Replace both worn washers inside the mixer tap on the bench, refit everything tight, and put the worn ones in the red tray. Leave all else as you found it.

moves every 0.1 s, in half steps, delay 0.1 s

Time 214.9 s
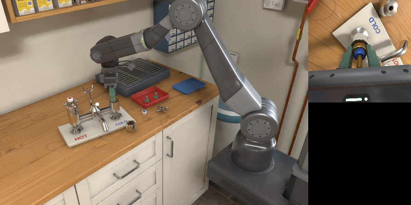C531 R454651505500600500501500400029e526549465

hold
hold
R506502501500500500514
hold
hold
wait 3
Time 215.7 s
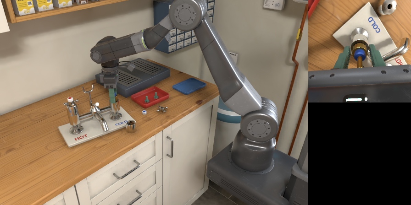C531 R454651506500600500498500400043e526550465

R502498499500492500500
R502494499500476500500
R502494499500450500500
R503496500500420500500
R503498500500402500500
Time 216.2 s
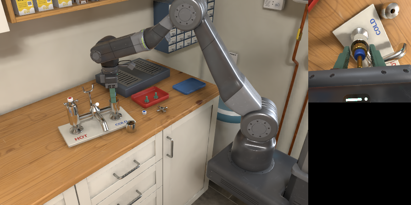C531 R454651505500600500517500401043e526549465

R503498500500396500500
R502498499500394500500
R502498499500394500500
R503498500500394500500
R503498500500394500500
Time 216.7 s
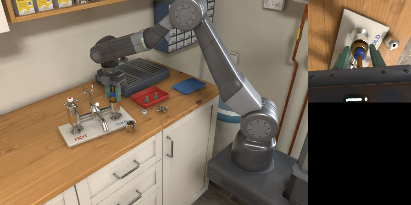C531 R454651505500600500590500457043e526550465

R503498500500394500500
R503498500500392500500
R503498500500392500500
R503498500500394500500
R502498499500394500500
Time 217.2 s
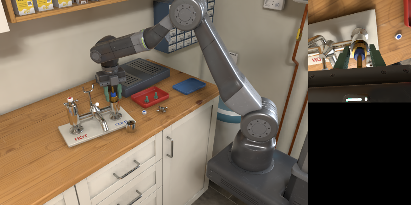C531 R454651506500600500586500552043e526549465

R503498498500394500500
R504498499500394500500
R503498500500394500500
R503498500500394500500
R503500500500394500500
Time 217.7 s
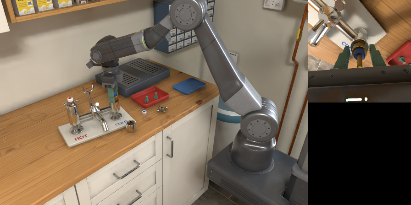C531 R454651505500600500504500600043e526549465

R503498500500394500500
R503498500500394500500
R503498500500394500500
R503498500500394500500
R502498499500394500500
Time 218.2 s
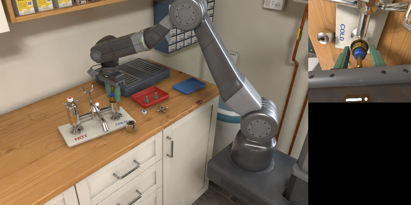C531 R454651506500600500419500559043e526549465

R502498499500394500500
R503500500500394500500
R503500500500394500500
R503498500500404500500
R502498499500422503500
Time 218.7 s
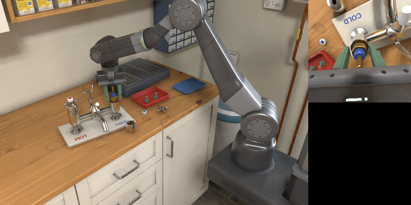C531 R454651506501600500406501465043e526550465

R504498499500448503500
R504498499500476500500
hold
hold
R503498500500502500460
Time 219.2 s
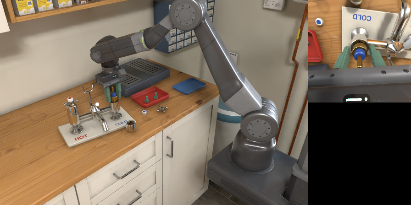C531 R454651505500600500428500430043e526549465

R503498500500502500460
R503498500500500500460
hold
hold
R503498500500500500471
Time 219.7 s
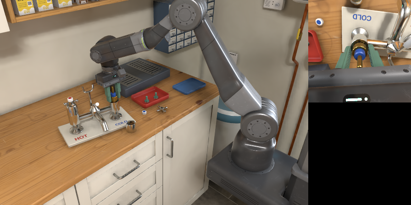C531 R454651505500600500428500431029e526550465

hold
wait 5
R503498500500528500500
R503498500501556502500
R503498500501584502500
R503498500500602500500
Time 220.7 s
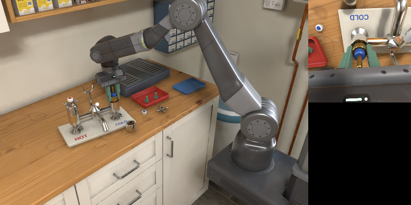C531 R454651505500600500415500447029e526550465

R503498500500610500500
R503498500501612502500
R503498500500612500500
R503498500500614500500
R503498500500614500500
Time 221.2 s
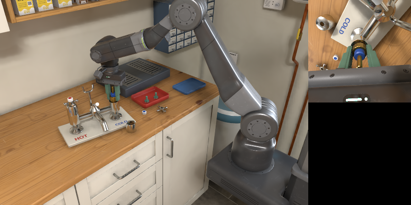C531 R454651505500600500409500542029e526550465

R503498500500612500500
R503498500500612500500
R503498500500612500500
R503498500500614500500
R503498500500614500500
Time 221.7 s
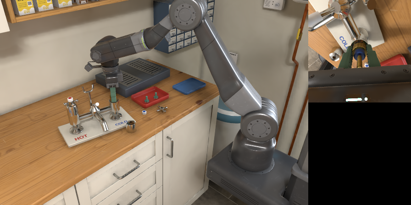C531 R454651505500600500491500600029e526549465

R503498500500612500500
R503498500500612500500
R503496500500614500500
R503496500500614500500
R503496500500612500500
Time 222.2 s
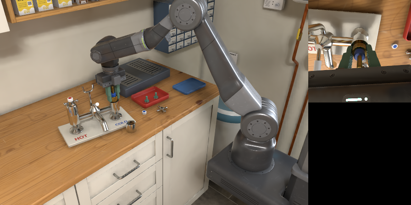C531 R454651505500600500582500558029e526549465

R503496500500612500500
R503496500500612500500
R503496500500612500500
R503496500500614500500
R503496500500614500500
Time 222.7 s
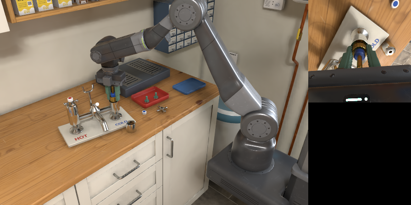C531 R454651505500600500591500459029e526549465

R503496500500612500500
R503496500500610500500
R503496500500594500500
R503496500500570500500
R503496500500538500500
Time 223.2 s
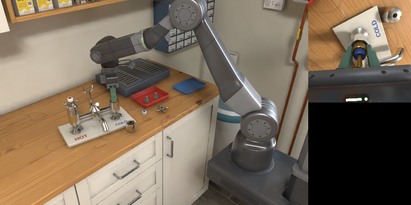C531 R454651505500600500515500401029e526550465

R503496500500514500500
hold
hold
R503496500500500500514
hold
hold
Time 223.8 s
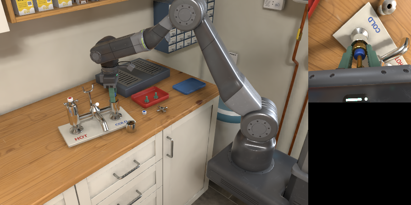C531 R454651505500600500498500400029e526550465

hold
R503498500500496500500
R502498499500474500500
R503500498498446501500
R504500499498418501500
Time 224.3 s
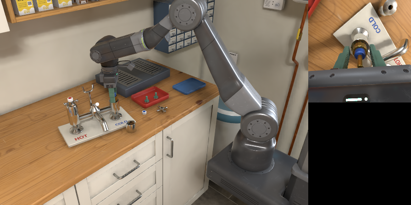C531 R454651506500600500505500400043e526550465

R503498500500398500500
R503498500500388500500
R503498500500388500500
R503498500500388500500
R502498499500388500500
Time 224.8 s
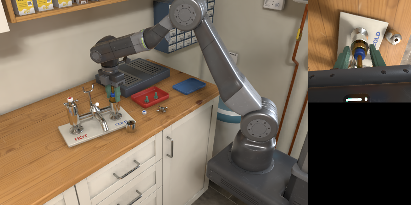C531 R454651506500600500582500443043e526550465

R502498499500386500500
R503498500500386500500
R503498500500388500500
R504498499500388500500
R504498499500388500500
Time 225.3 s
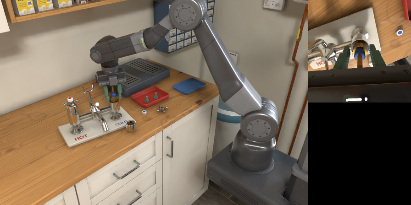C531 R454651505500600500590500543043e526550465

R503498500500388500500
R503498500500388500500
R503498500500386500500
R503498500500386500500
R502498499500388500500
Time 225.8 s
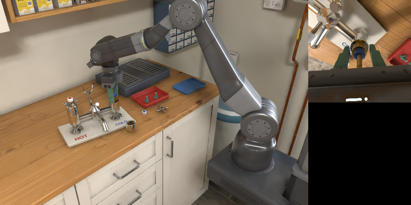C531 R454651505500600500508500600043e526549465

R502498499500388500500
R503498500500388500500
R503498500500388500500
R503498500500386500500
R503498500500386500500
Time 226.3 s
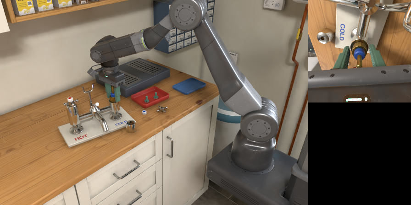C531 R454651506500600500418500558043e526550465

R503498500500388500500
R503498500500388500500
R502498499500390500500
R503500498500408500500
R504500499498430501500
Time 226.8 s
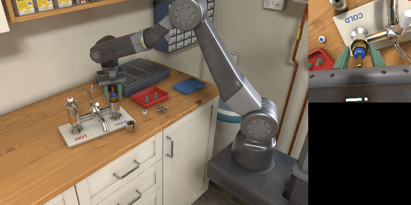C531 R454651506501600500409501458043e526550465

R503498500498460501500
hold
hold
R503498500501500502460
R503498500501500502460
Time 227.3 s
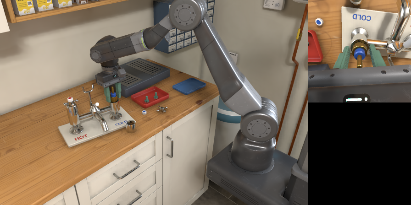C531 R454651505500600500428500431043e526550465

R504498499500500500460
hold
R502498499500500500460
R503498500
hold
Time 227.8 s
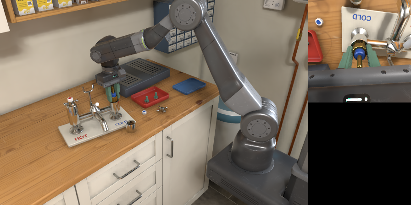C531 R454651505500600500428500431029e526549465

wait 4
R503498500500526500500
R503498500500554500500
R503498500500578500500
R503498500500594500500
R503498500500602500500
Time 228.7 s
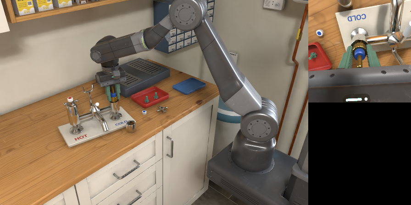C531 R454651505500600500409500460029e526549465

R503498500500604500500
R503498500500606500500
R503498500500606500500
R503498500500604500500
R503498500500604500500
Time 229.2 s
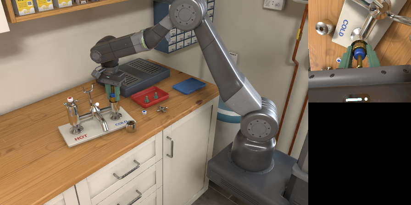C531 R454651505500600500415500552029e526549465

R503498500500604500500
R503498500500604500500
R503498500500606500500
R503498500500606500500
R503496500500604500500
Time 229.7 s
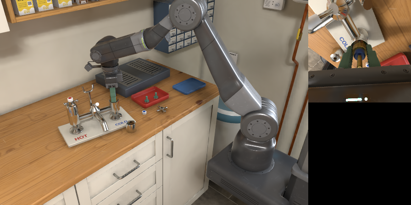C531 R454651505500600500495500600029e526550465

R503496500500604500500
R503496500500606500500
R503496500500606500500
R504496499500604500500
R503496500500604500500
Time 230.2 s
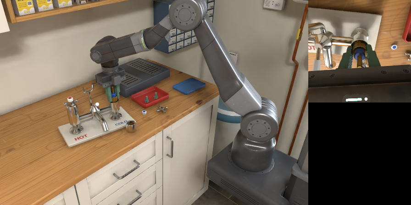C531 R454651505500600500580500560029e526550465

R503496500500604500500
R503496500500606500500
R503496500500606500500
R503496500500604500500
R503496500500604500500
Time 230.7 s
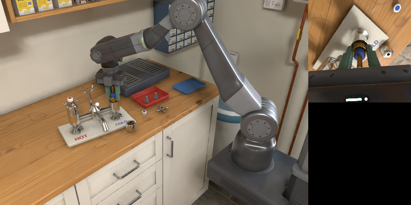C531 R454651506500600500595500468029e526550465

R503496500500606500500
R503496500500606500500
R503496500500602500500
R503496500500586500500
R503496500500566500500
